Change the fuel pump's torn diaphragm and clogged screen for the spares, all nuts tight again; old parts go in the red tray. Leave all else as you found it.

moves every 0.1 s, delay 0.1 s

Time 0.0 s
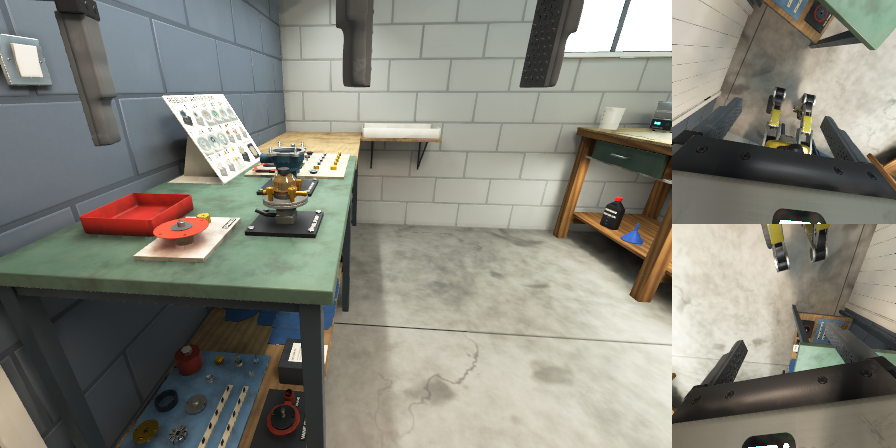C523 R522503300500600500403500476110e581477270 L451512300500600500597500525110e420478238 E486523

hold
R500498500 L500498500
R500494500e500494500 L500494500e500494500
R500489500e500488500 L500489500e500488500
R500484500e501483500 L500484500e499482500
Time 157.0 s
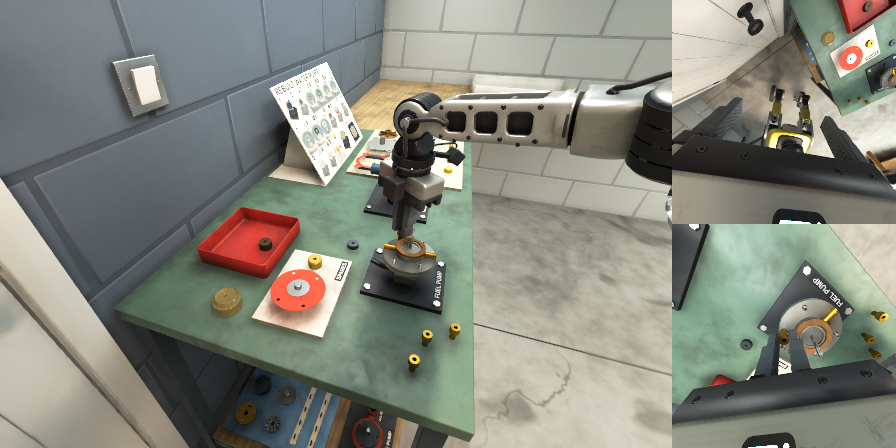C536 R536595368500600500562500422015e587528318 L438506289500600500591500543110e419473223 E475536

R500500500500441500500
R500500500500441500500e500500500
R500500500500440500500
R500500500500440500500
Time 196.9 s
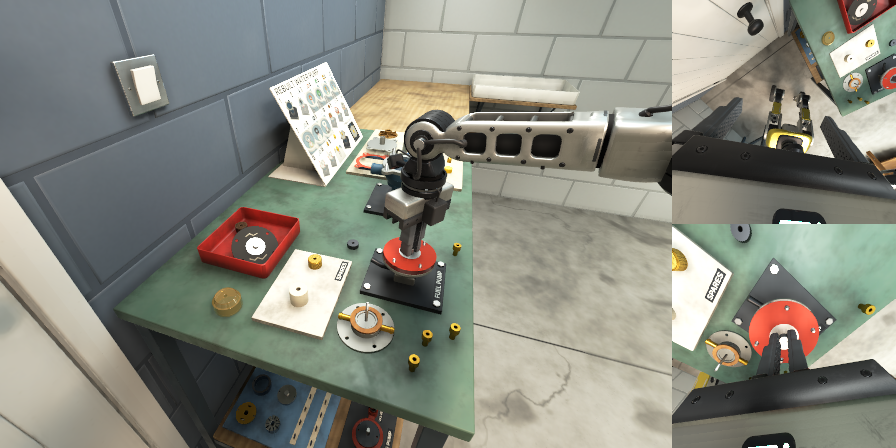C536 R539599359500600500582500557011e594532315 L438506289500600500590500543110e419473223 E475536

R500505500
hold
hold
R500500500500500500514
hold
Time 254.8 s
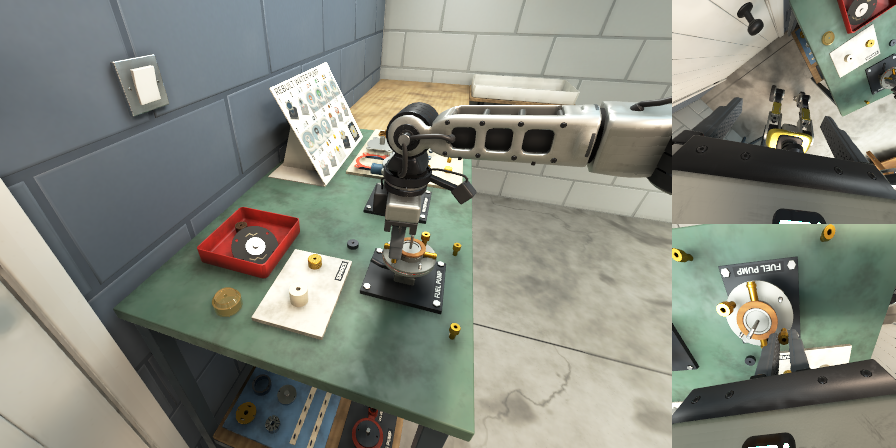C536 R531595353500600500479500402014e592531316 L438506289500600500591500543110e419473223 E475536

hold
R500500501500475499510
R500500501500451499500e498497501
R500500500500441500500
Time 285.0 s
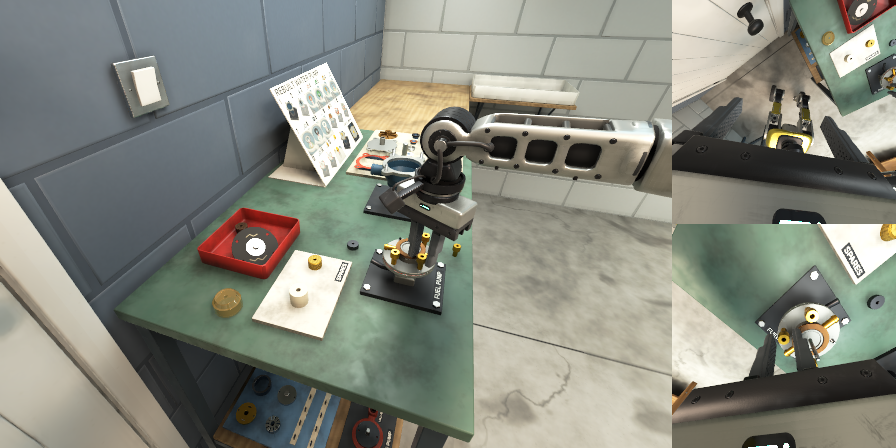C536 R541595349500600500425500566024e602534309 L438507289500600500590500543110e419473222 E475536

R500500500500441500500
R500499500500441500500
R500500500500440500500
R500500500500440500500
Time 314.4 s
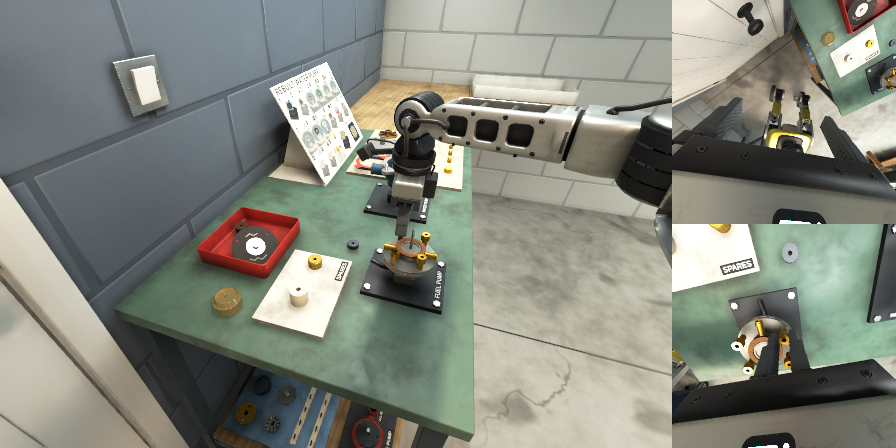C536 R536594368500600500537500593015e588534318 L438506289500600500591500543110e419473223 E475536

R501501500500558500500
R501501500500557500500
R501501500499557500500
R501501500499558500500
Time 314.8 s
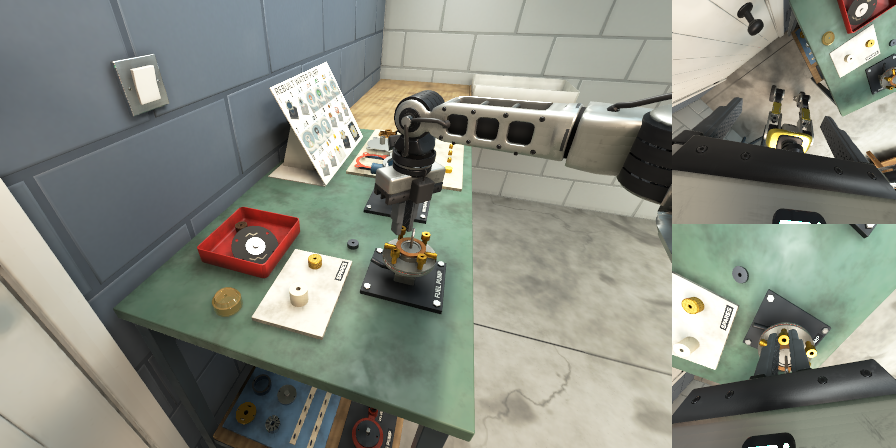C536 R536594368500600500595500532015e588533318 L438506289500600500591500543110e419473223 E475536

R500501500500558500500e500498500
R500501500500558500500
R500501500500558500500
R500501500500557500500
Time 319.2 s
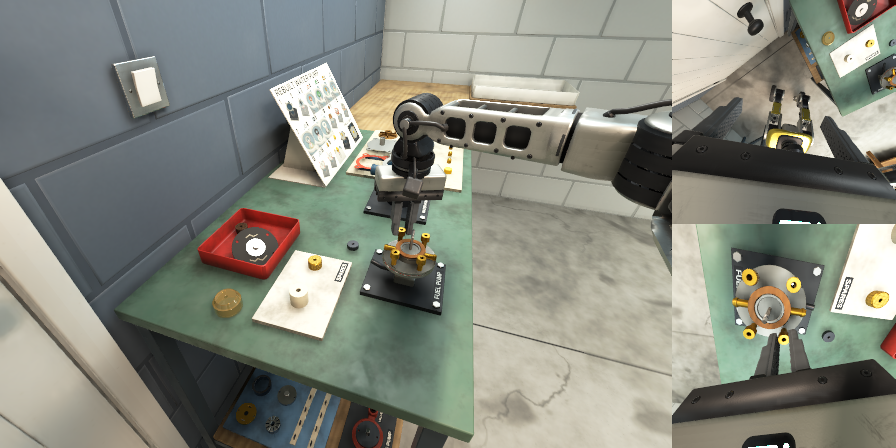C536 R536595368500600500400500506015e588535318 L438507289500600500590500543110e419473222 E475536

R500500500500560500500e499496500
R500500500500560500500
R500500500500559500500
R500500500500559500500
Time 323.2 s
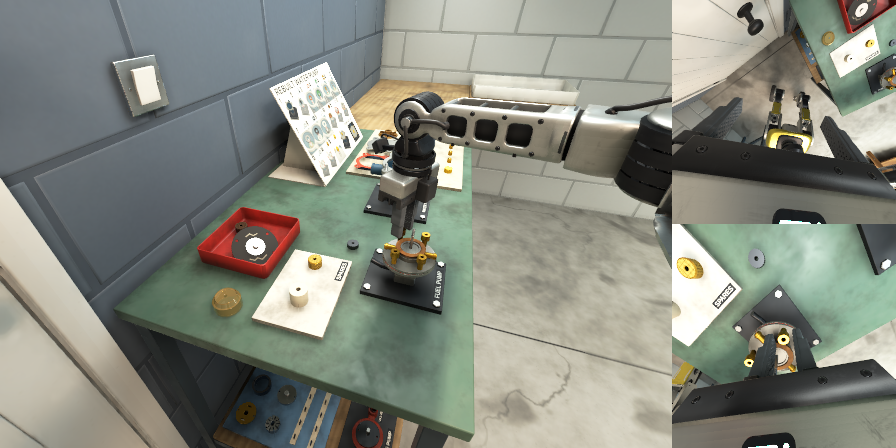C536 R536595368500600500562500579025e588534318 L438506289500600500591500543110e419473223 E475536

R499500500500440500500
R500501500500440500500
R500500500500440500500
R500500500500441500500e499497500
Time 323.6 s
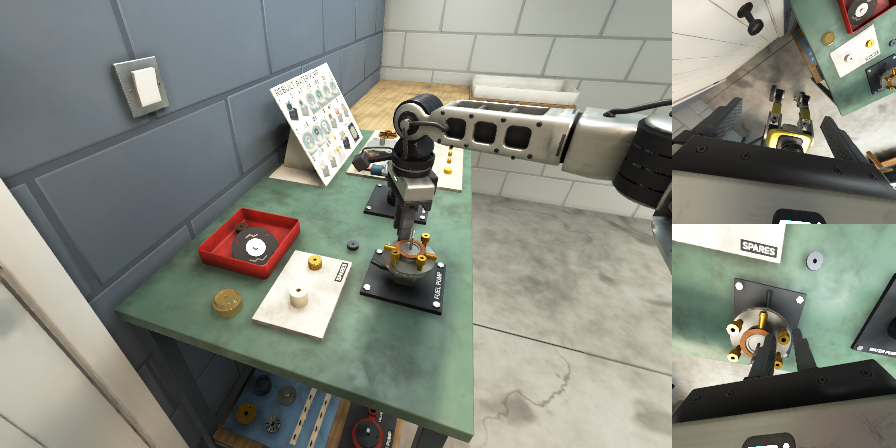C536 R536595368500600500478500598025e588535318 L438507289500600500590500543110e419473222 E475536

R500500500500441500500
R500499500500440500500
R500499500500440500500
R500500500500440500500
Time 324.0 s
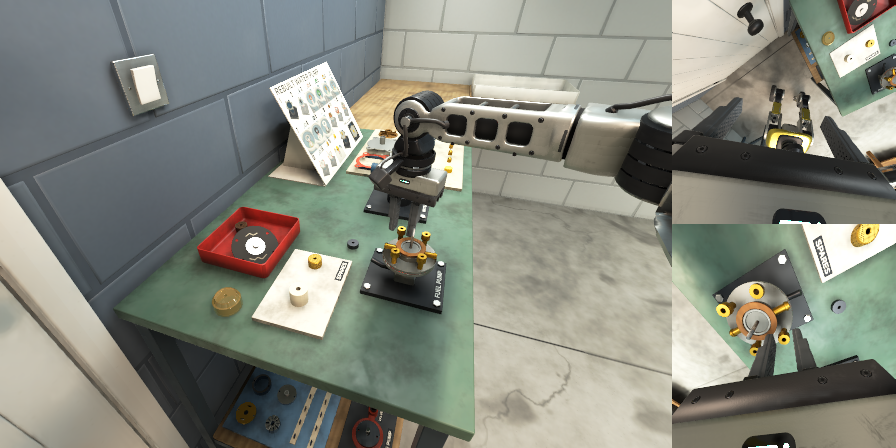C536 R536594368500600500410500544025e588534318 L438506289500600500591500543110e419473223 E475536

R500500500500440500500
R500501500500441500500
R500501500500449500485
R500500500500490500500e500498500
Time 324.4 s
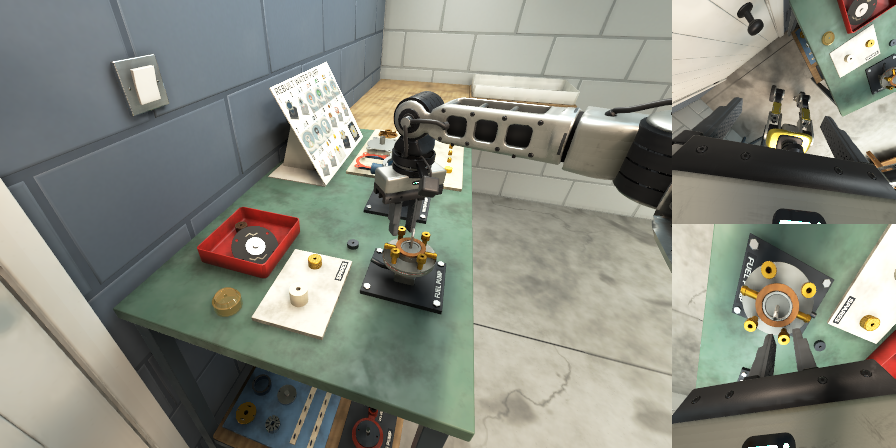C536 R536595368500600500409500459022e588535318 L438506289500600500591500543110e419473223 E475536

R500499500500534500500
R500499500500555500500
R500499500500559500500
R500499500500560500500e498497501
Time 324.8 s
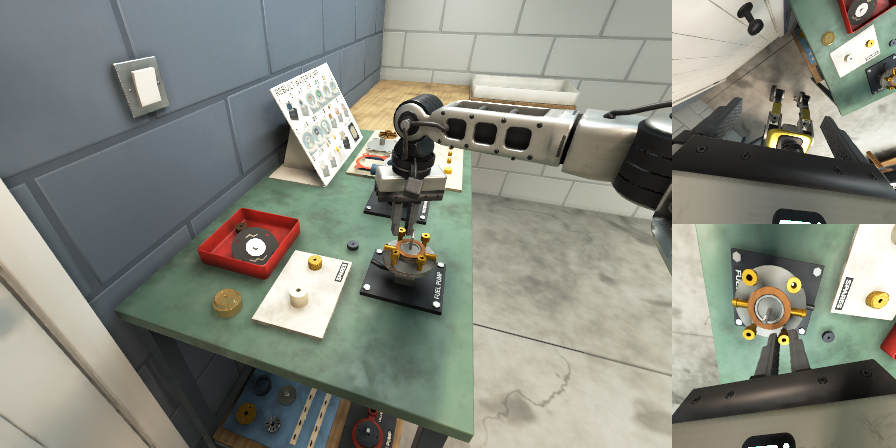C536 R536595368500600500400500494015e588535318 L438507289500600500590500543110e419473222 E475536

R500499500500560500500
R500499500500560500500
R500499500500560500500
R500499500500560500500
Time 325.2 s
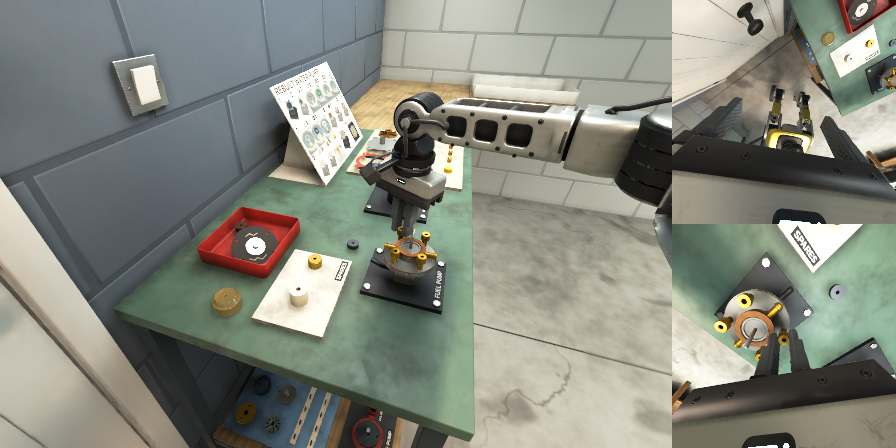C536 R536595368500600500442500581015e588534318 L438506289500600500591500543110e419473222 E475536

R500499500500560500500e500498500
R500499500500559500500
R500499500500559500500
R500499500500560500500
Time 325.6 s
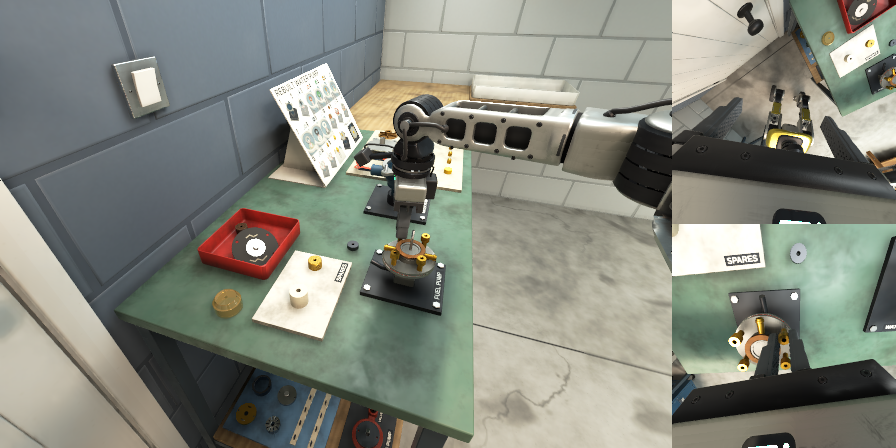C536 R536596368500600500526500597015e588535318 L438507289500600500591500543110e419473222 E475536

R500499500500560500500e499496500
R500499500500560500500
R500499500500560500500
R500499500500560500500
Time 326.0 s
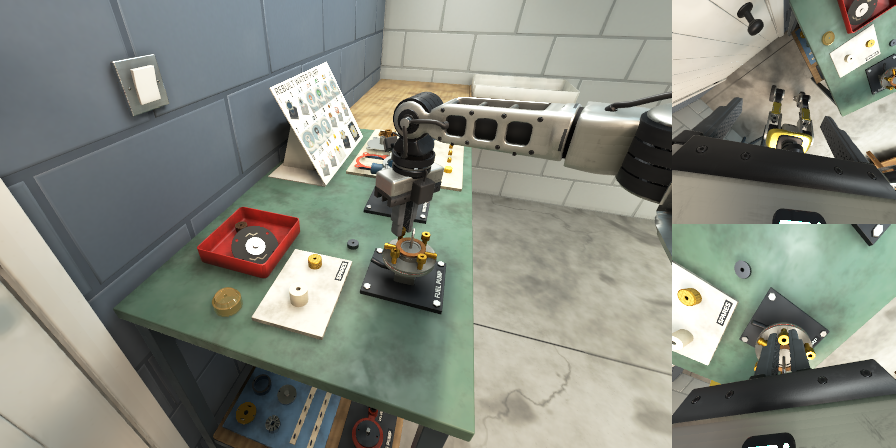C536 R536595368500600500592500540015e588533318 L438506289500600500590500543110e419473223 E475536

R500499500500559500500
R500499500500559500500
R500499500500560500500e501497499
R500499500500560500500
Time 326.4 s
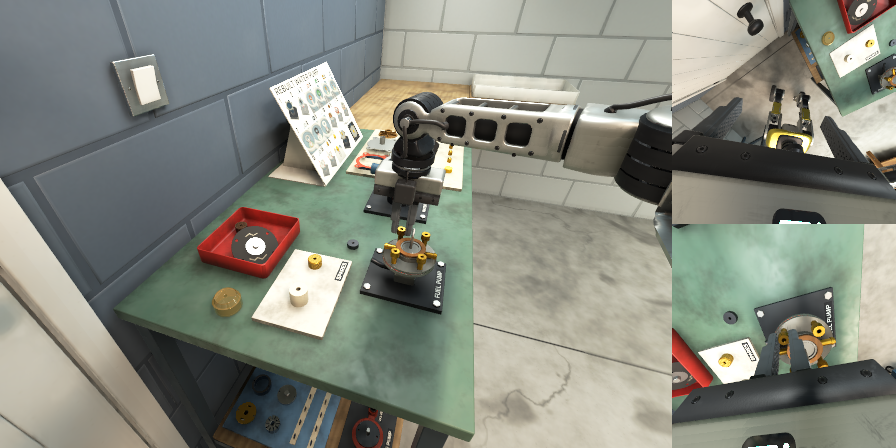C536 R536595368500600500589500454015e588534318 L438506289500600500591500543110e419473223 E475536

R500499500500560500500
R500499500500560500500
R500499500500560500500
R500499500500559500500e499495500
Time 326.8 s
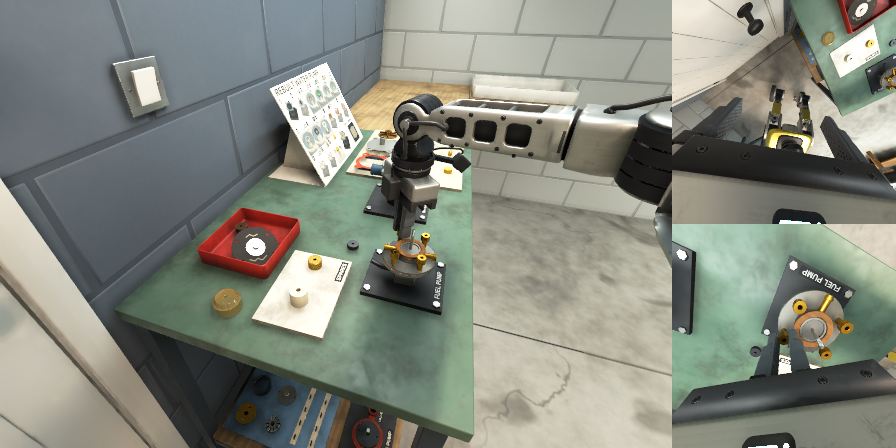C536 R536595368500600500519500402015e588534318 L438507289500600500590500543110e419473222 E475536

R500499500500555500500
R500499500500535500500
R500499500500513500500
hold
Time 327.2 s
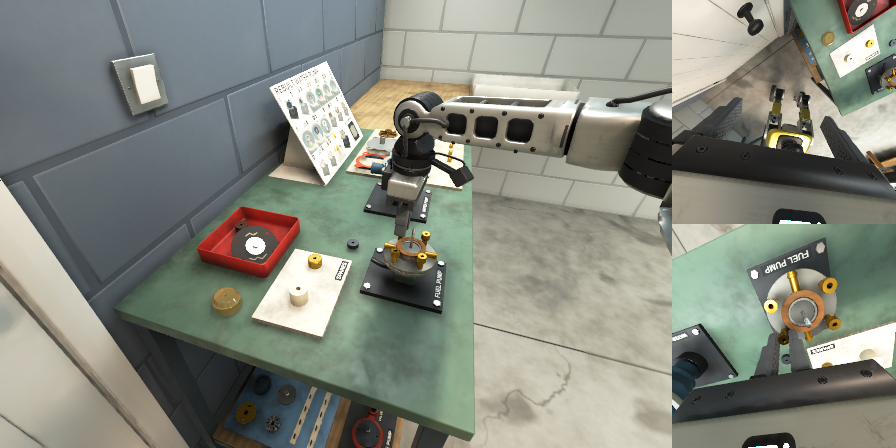C536 R536595368500600500457500410015e588532318 L438506289500600500590500543110e419473223 E475536

hold
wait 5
R500498500500475500510
R500498500500451500509
R501498500500442500500
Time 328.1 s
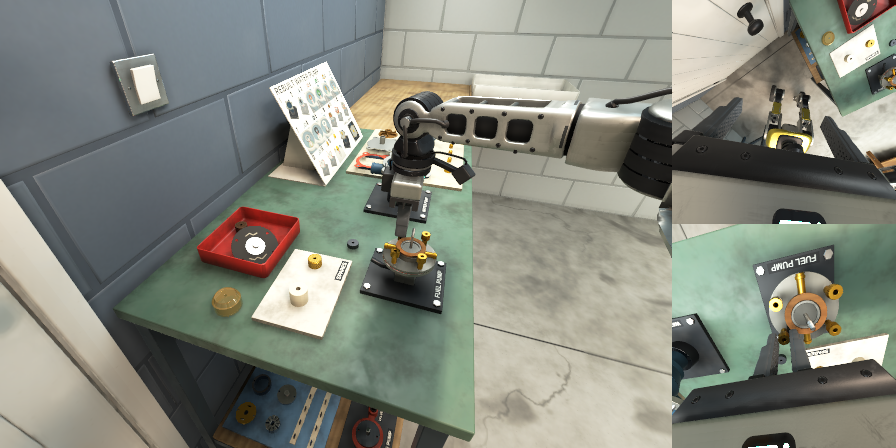C536 R536594368500600500480500402025e587532318 L438506289500600500591500543110e419473223 E475536

R501501499500441500500
R500501500500440500500
R500501500500440500500e500500500
R500500500500440500500
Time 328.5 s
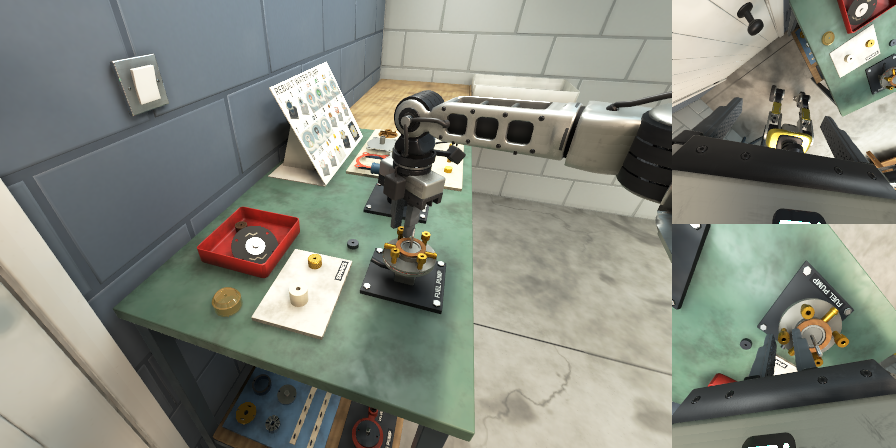C536 R536594368500600500554500416024e588533318 L438506289500600500590500543110e419473223 E475536

R500500500500440500500
R500500500500440500500
R500500500501441500500
R500500500501441500500e500497500
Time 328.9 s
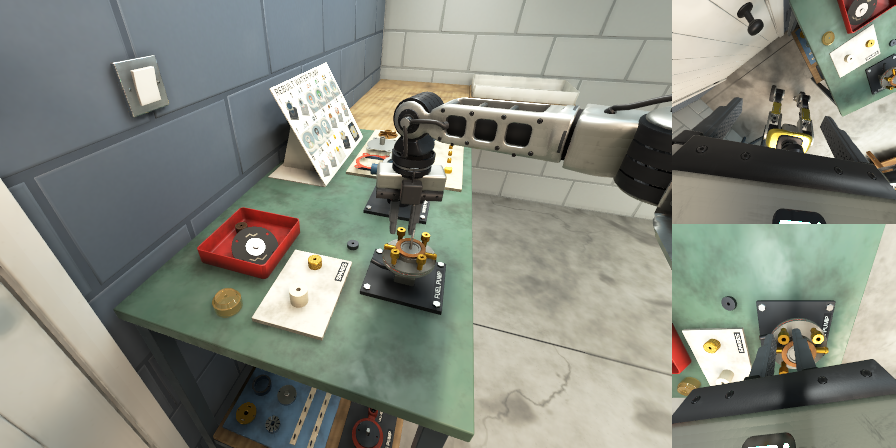C536 R536595368500600500600500501024e588534318 L438506289500600500590500543110e419473222 E475536

R500500500500440500500
R500500500500440500500
R500500500500441500500
R500500500500441500500
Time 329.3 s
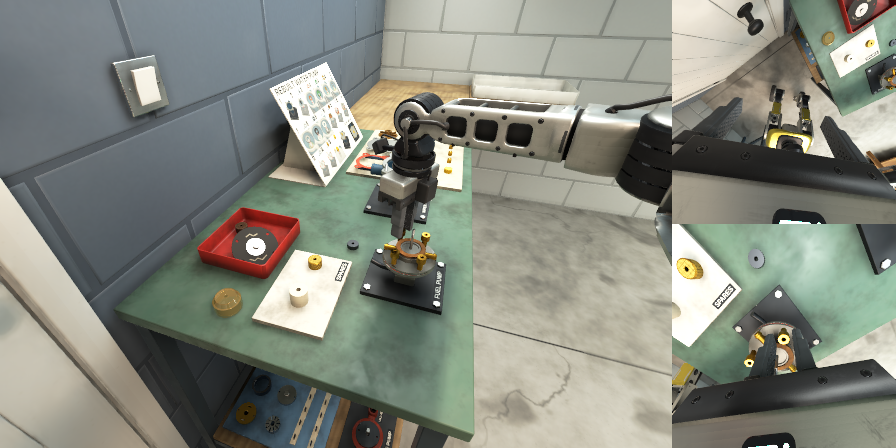C536 R536595368500600500562500578024e588534318 L438506289500600500590500543110e419473222 E475536

R500500500500440500500
R500500500500440500500
R500500500500441500500e500499500
R500500500500441500500
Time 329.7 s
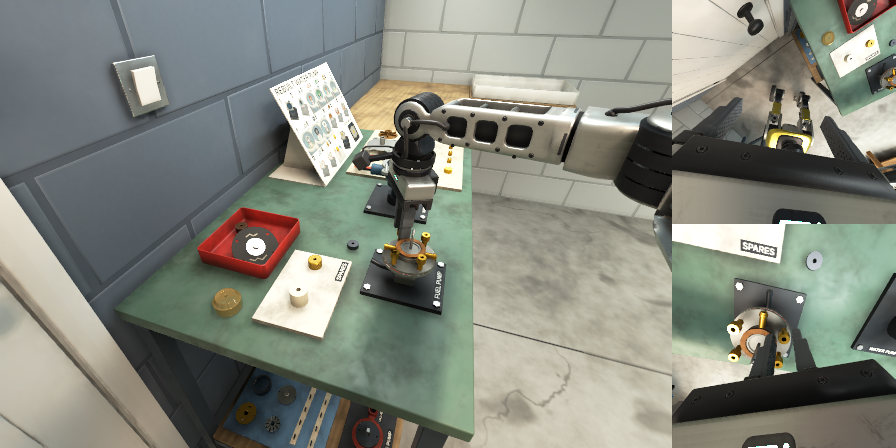C536 R536595368500600500478500598024e588535318 L438506289500600500591500543110e419473223 E475536

R500500500500440500500
R500500500500440500500
R500500500500440500500
R500500500500441500500e499498500
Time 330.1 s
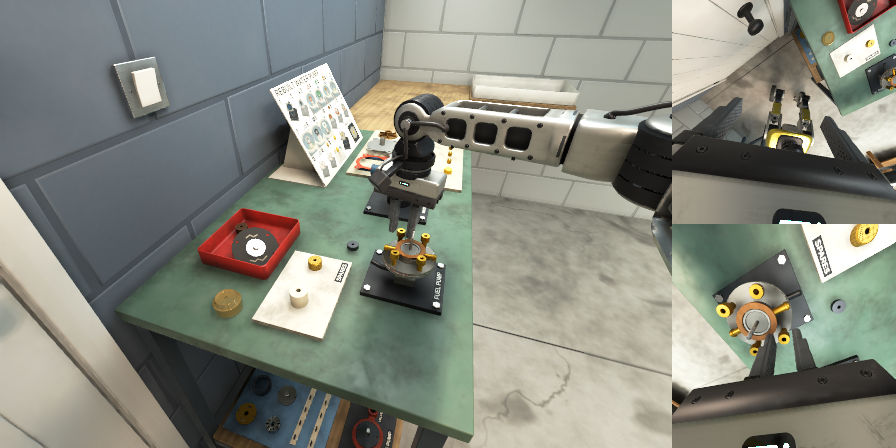C536 R536595368500600500411500545024e588535318 L438507289500600500590500543110e419473222 E475536

R500500500500441500500
R500499500500440500500
R500500500500448499486
R500500500500490500500
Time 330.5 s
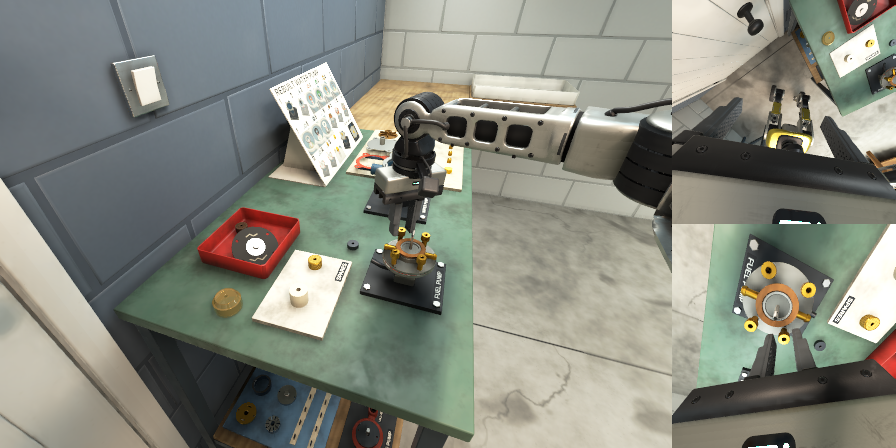C536 R536595368500600500405500469024e588535318 L438506289500600500590500543110e419473223 E475536

R500500500500534500500
R500500500500556500500e501497499
R500500500500560500500
R500500500500560500500
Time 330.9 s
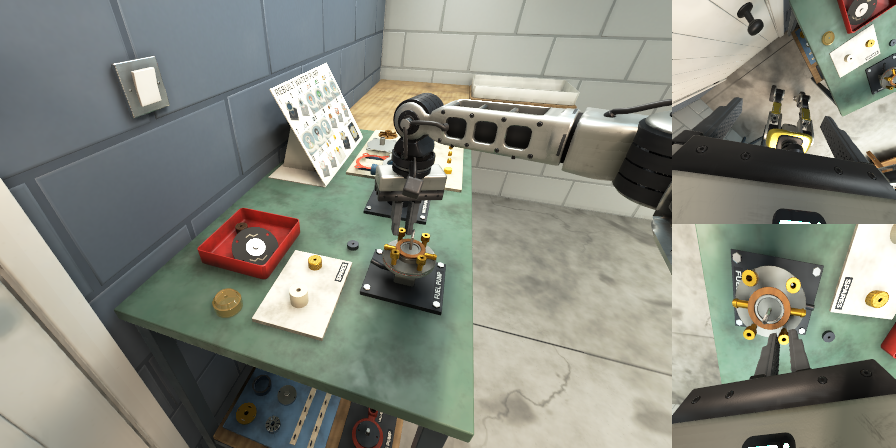C536 R536595368500600500400500495015e588535318 L438507289500600500591500542110e419473222 E475536

R501500500500559500500
R501500500500559500500
R501500500500560500500e500497500 Le500501500
R501500500500560500500
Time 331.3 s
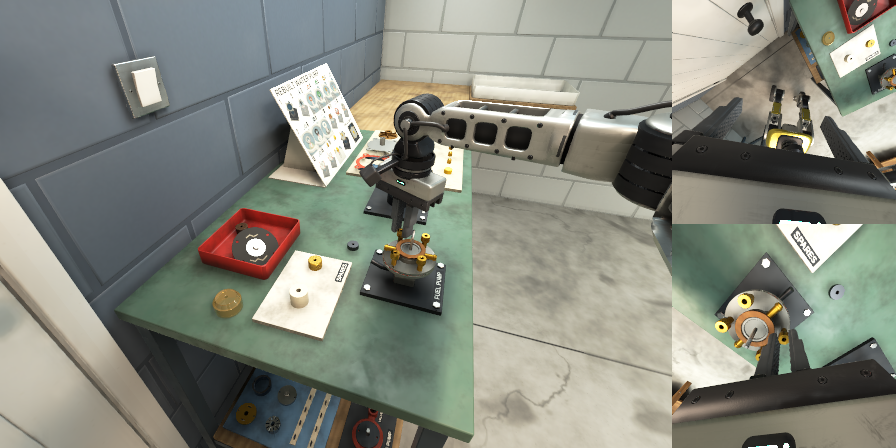C536 R536595368500600500442500581015e588535318 L438507289500600500590500543110e419473222 E475536

R501500500500560500500
R501500500500560500500
R501500500500560500500
R501500500500560500500
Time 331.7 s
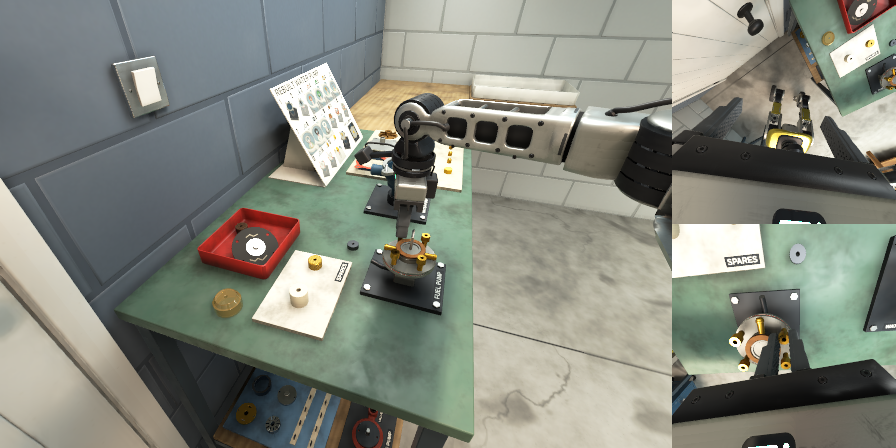C536 R536595368500600500527500596015e588535318 L438507289500600500590500543110e419473222 E475536

R501500500499560500500e499496500
R501500500499559500500
R501500500500559500500
R501500500500560500500
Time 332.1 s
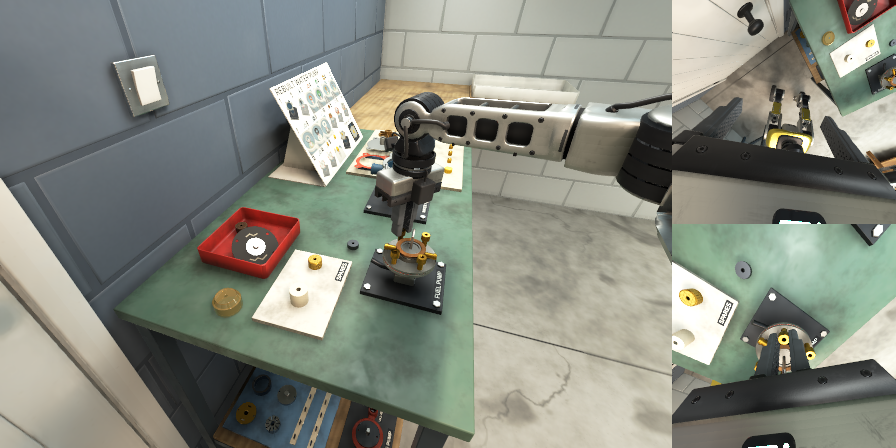C536 R536595368500600500587500550014e588533318 L438506289500600500590500543110e419473223 E475536

R501500500500560500500
R500500500499560500500
R500500500499560500500e499496500
R500500500500560499500
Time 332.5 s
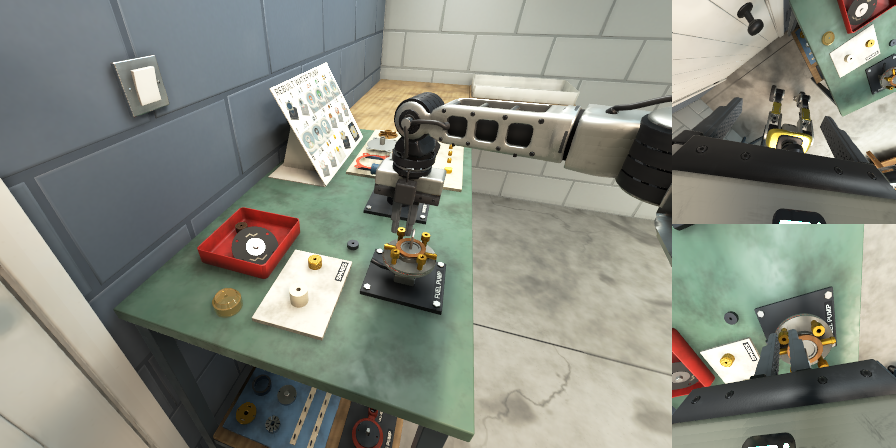C536 R536595368499600500588501453014e588534318 L438506289500600500591500543110e419473223 E475536

R500500500500559499500
R500500500500559500500
R500500500500560500500
R500500500500560500500
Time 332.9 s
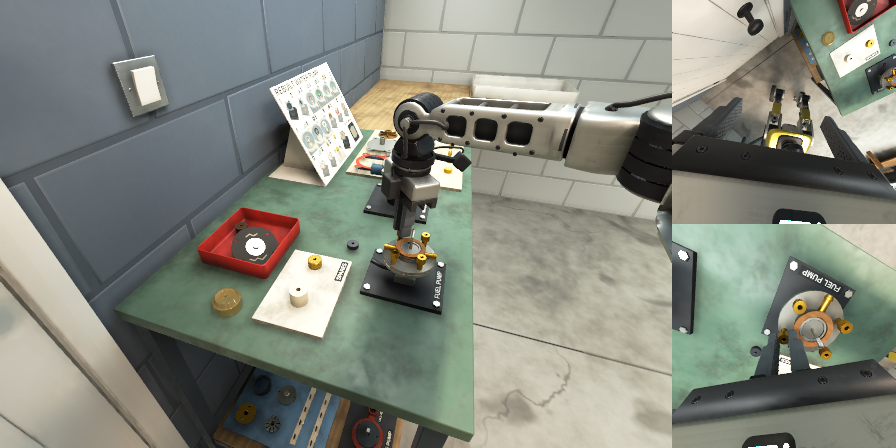C536 R536595368500600500519500402014e588533318 L438506289500600500591500543110e419473223 E475536

R500500500500556500500
R500500500500535500500
R500500500500513500500
hold
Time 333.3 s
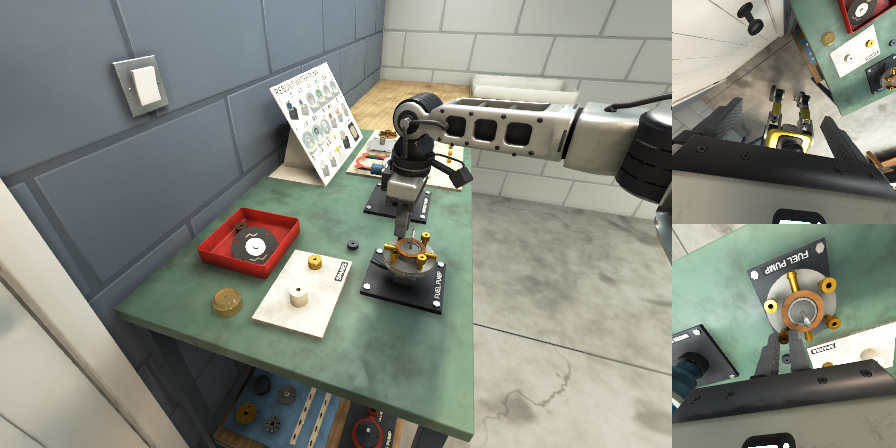C536 R536595368500600500456500410014e588533318 L438506289500600500590500543110e419473223 E475536

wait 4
R500501500
hold
hold
R500501500500477500510e501497499
R500501500500454500500
R500501500500445500500
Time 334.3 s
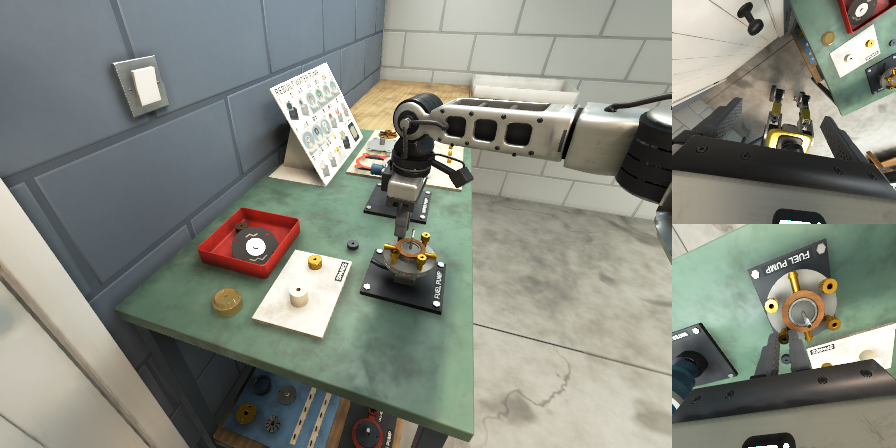C536 R536595368500600500468500405025e588533318 L438507289500600500591500543110e419473223 E475536

R500500500500445500500
R500500500500445500500
R500500500500445500500
R501500500500445500500
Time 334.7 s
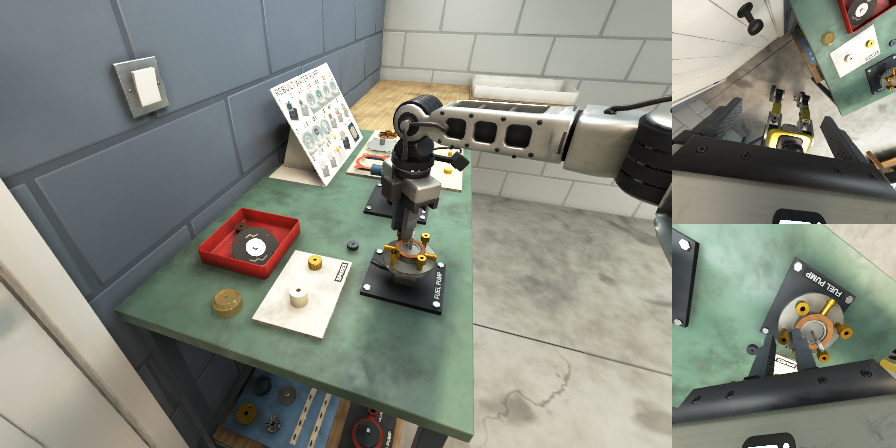C536 R536596368500600500547500412024e588534318 L438507289500600500590500543110e419473222 E475536

R501500500500445500500e501498499
R500500500500444500500
R499499500500444500500
R500500500500445500500
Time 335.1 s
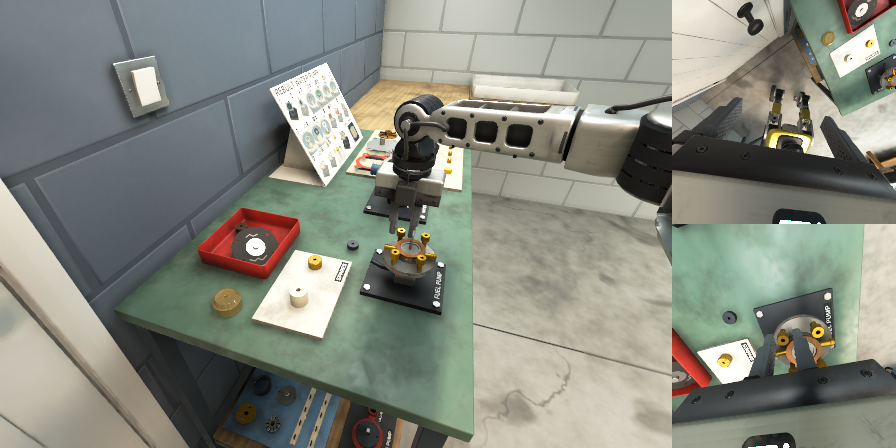C536 R536596368500600500597500475024e588534318 L438507289500600500590500543110e419473223 E475536

R500500500500445500500
R500500500500445500500
R500500501500445500500e499497500
R500500501500445500500
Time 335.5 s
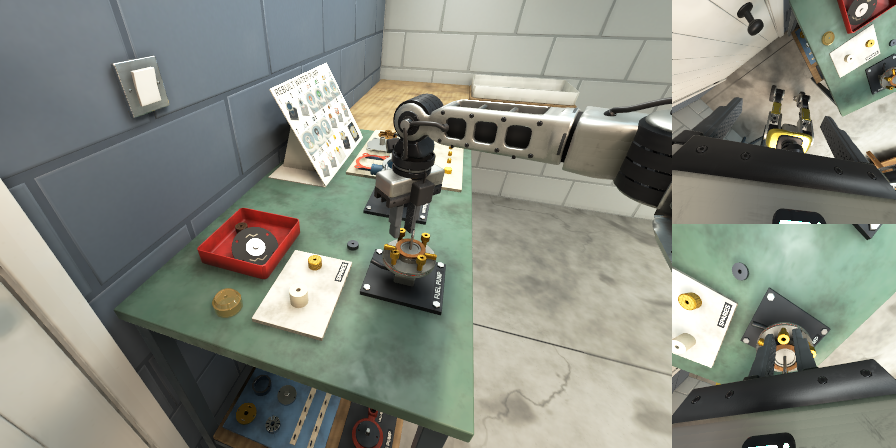C536 R536595368500600500584500554024e588535318 L438507289500600500590500543110e419473223 E475536

R500500500500445500500
R500500499500445500500
R500500500500444500500
R500500500500444500500
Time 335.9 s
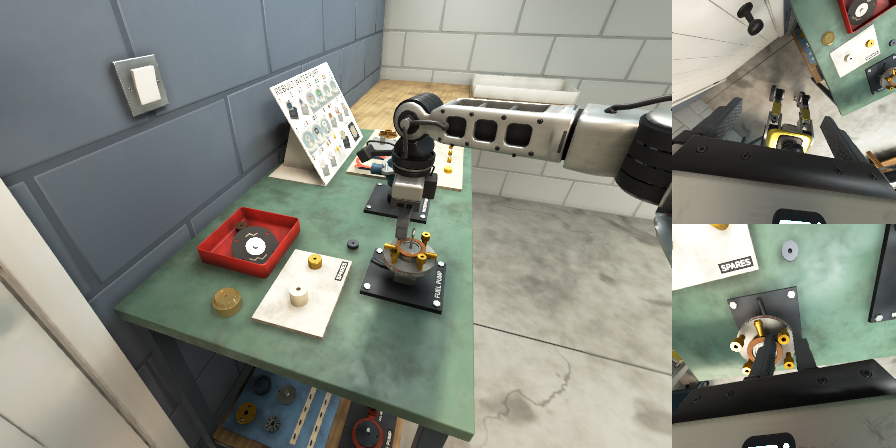C536 R536595368500600500517500599024e588534318 L438506289500600500591500543110e419473223 E475536

R500500500500445500500
R500500500500445500500
R500500500500445500500e501498499
R500500500500445500500
